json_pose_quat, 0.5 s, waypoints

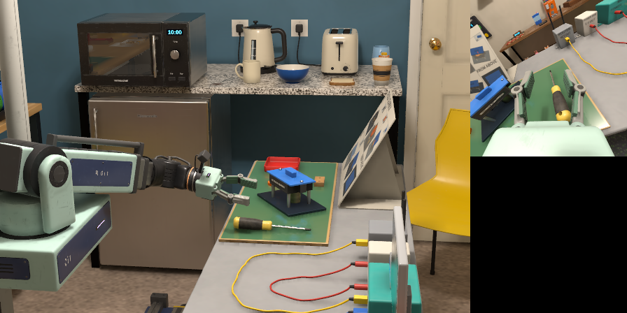R 454 413 116, 98 -11 -15, -16 -91 -38, 55. Base. Camera 763 -1479 779, -17 94 -28, 98 17 -2
{"arm": {"position": [0.454, 0.413, 0.116], "rotation": [0.091, -0.736, 0.189, -0.644], "gripper": 0.055}, "base": [0.000, 0.000, 0.000]}

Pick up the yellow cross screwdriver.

{"arm": {"position": [0.435, 0.422, 0.066], "rotation": [0.000, -0.726, -0.002, -0.688], "gripper": 0.052}}
